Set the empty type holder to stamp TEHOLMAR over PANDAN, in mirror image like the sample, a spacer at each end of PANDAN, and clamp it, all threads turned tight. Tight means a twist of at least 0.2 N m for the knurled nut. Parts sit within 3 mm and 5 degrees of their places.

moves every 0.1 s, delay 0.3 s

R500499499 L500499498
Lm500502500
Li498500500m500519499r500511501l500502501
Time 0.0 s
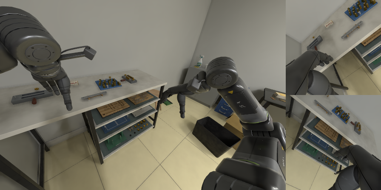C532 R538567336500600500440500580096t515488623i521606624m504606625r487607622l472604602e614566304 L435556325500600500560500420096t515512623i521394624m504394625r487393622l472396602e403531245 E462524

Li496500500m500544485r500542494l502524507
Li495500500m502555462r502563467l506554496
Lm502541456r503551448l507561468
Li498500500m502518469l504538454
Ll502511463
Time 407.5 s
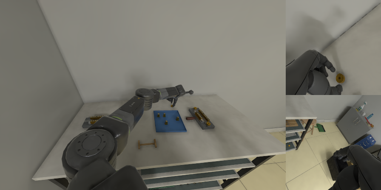C534 R619568193500600500583500556096t515488623i521606624m504606625r487607622l472604602e585572122 L564638420500600500504500400021t515478624i515429625m506456574r490460566l478461559e500575352 E556532

L499502500
hold
hold
hold
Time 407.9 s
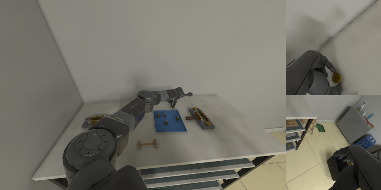C534 R619568193500600500583500556096t515488623i521606624m504606625r487607622l472604602e585572122 L564642421500600500504500400021t515478624i515429625m506456574r490460566l478461559e501577351 E556532

Lt500495500i500504500
hold
Lt500495500i500505500
Lt500496500i500505500
Lt500496500i500505500
Lt500496500i500505500
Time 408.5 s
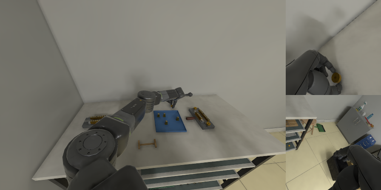C534 R619568193500600500583500556096t515488623i521606624m504606625r487607622l472604602e585572123 L564642421500600500504500400015t515474624i515432625m506456574r490460566l478461559e501577351 E556532

Lt500497499i500504499
Lt501491497i502510497m500500498r500500498l501500498
Lt501484495i502515495m500500497r500500497
Lt501483495i502515495m500500497l501500497
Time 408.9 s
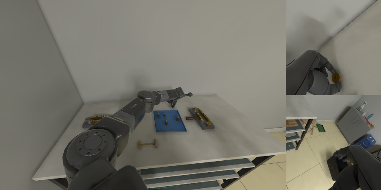C534 R619568193500600500583500556096t515488623i521606624m504606625r487607622l472604602e585572123 L564642421500600500504500400012t515472625i515435626m506456574r490460566l478461559e501577351 E556532

L500497500t501483495i502516495m500500497r500500497
L500492500i503516495m500500497r500500497l501500498
L500483500m500500497l501500498
L499473500m500500497r500500497l500500498
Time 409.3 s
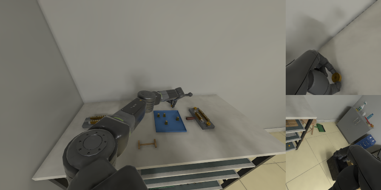C534 R619568193500600500583500556096t515488623i521606624m504606625r487607622l472604602e585572122 L564642421500600500504500400009t515470624i515436625m506456571r490460563l479461557e501577351 E556532

L498468499500499500500t501489497i501511497m500500497l500500498
L495466499500498500500t500493498i500507498m500500497r500499497l500500498
L487473496500495500500t500493499m500500497l500499498
L475483493500490500500m500500497r500499498
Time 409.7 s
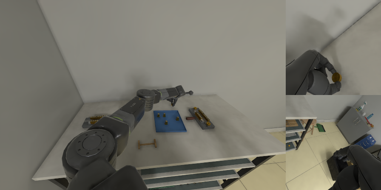C534 R619568193500600500583500556096t515488623i521606624m504606625r487607622l472604602e585572122 L565635421500600500504500400009t515470624i516436625m506456568r490460560l479460554e499573353 E556532

L460492490499483500500r500499499l500499499e464499509
L447497487499477500500t501491498i501508498r500499499l500499499
L438499484500474500500t501490497i502510497r500499499
L435499482500473500500t501488497i502511497m500499500r500499499
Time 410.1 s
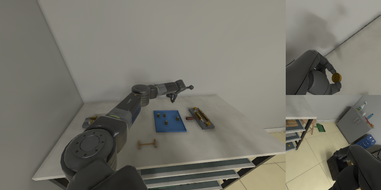C534 R619568193500600500583500556096t515488623i521606624m504606625r487607622l472604602e585572123 L558626419500600501514501401011t515471624i515436625m507456564r490459558l478460552e490569356 E556532

L434500482499472501500t501487496i502513496r499499499
L435500482499471501500t501485495i502515495r499499499
L435500482499471500500t501484495i502516495
L434500483499472500500m500500499
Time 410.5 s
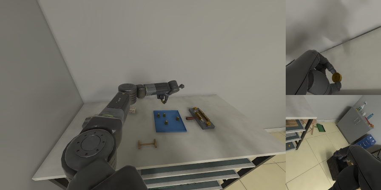C534 R619568193500600500583500556096t515488623i521606624m504606625r487607622l472604602e585572122 L535625413501600501547500412010t515470624i516436625m507455563r490458557l478459551e472569359 E556532

L433500483499472500500
L434500482499471501500
L434500482499471501500
L435500482499471501500
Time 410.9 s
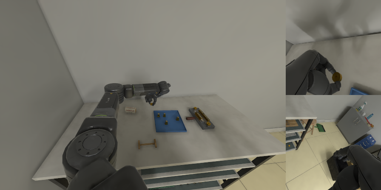C534 R619568193500600500583500556096t515488623i521606624m504606625r487607622l472604602e585572122 L509625406501600501577500436009t515470624i515437625m507455563r490457556l478459551e455568357 E556532

L435499483499471500500
L434499482499471500500
L434499483499471500500t502484495i503516495
L435500482499472501500
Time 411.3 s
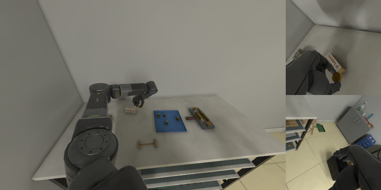C534 R619568193500600500583500556096t515488623i521606624m504606625r487607622l472604602e585572123 L483626400500600501595500470009t515469624i515437625m507455562r490457556l478459551e439565353 E556532

L436499483500472501500
L437499483500472500500t502487497i502513496
L436499483500472500500t501489497i501511496e470487476
L436499482499472500500t501494499i500506498e472490475
